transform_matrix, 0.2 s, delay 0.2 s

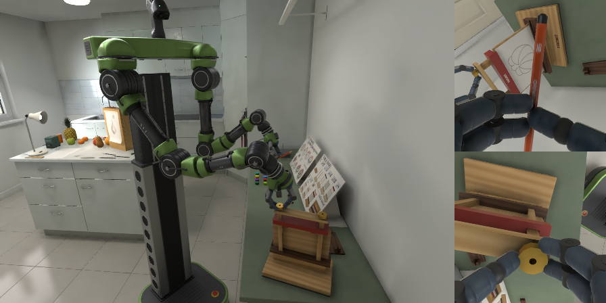R 650 59 1126, -7 21 -98, -81 -58 -6, 17, tips 0 -17 144, 12 16 146, -12 17 146. L 468 301 1193, 58 -43 -69, 10 88 -47, 0, tips 0 7 128, 12 -7 130, -12 -7 130. Base. Camera 1092 -660 1618, -67 67 -32, 72 70 -3
right matrix: 0.581 -0.810 -0.073 0.650 -0.786 -0.583 0.206 0.059 -0.209 -0.063 -0.976 1.126; gripper: 0.017; thumb: 0.000 -0.017 0.144; index: 0.012 0.016 0.146; middle: -0.012 0.017 0.146
left matrix: -0.810 0.099 0.579 0.468 -0.203 0.878 -0.434 0.301 -0.551 -0.469 -0.690 1.193; gripper: 0.000; thumb: 0.000 0.007 0.128; index: 0.012 -0.007 0.130; middle: -0.012 -0.007 0.130
base: 0.000 0.000 0.000

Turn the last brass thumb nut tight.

right matrix: 0.790 -0.609 -0.076 0.650 -0.585 -0.785 0.204 0.058 -0.184 -0.117 -0.976 1.130; gripper: 0.025; thumb: 0.000 -0.020 0.144; index: 0.012 0.020 0.146; middle: -0.012 0.021 0.146
left matrix: -0.809 0.099 0.579 0.468 -0.203 0.878 -0.434 0.301 -0.551 -0.469 -0.690 1.193; thumb: 0.000 -0.001 0.125; index: 0.012 0.011 0.112; middle: -0.012 0.011 0.112
